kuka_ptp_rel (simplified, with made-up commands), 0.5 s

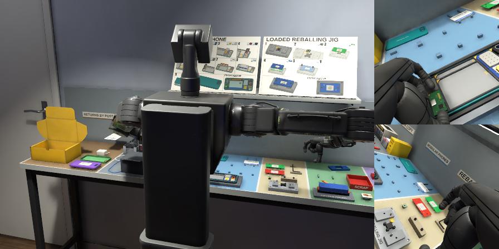R joints 70 107 -90 109 148 -38 -66, 384 -421 171, 14 30 -94, 81 51 29, 39, tips 13 4 96, 13 75 97, 5 37 62, -8 34 56, -18 33 50. L joints 65 38 -108 123 10 -63 117, 408 23 22, 0 -37 -93, -100 0 -1, 23, tips 13 -15 91, 13 -64 92, 5 -37 61, -8 -34 53, -18 -34 46. Torso joints 770. Base. Camera -1007 -287 667, 93 26 -26, 27 -96 0

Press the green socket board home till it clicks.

R: GRIP(39.1)
L: PTP_REL {A1 1.62, A2 0.92, A3 0.99, A4 2.48, A5 3.10, A6 -0.96, A7 -1.13}
L: GRIP(39.6)
L: SET_thumb({thumb_x -1.0, thumb_y 8.9, thumb_z 5.0})
L: SET_index({index_x -1.0, index_y -9.5, index_z 5.0})
L: SET_middle({middle_x 0.0, middle_y 0.1, middle_z 1.0})
L: SET_ring({ring_x 0.0, ring_y 1.1, ring_z 1.5})
L: SET_little({little_x 0.8, little_y 1.0, little_z 3.4})
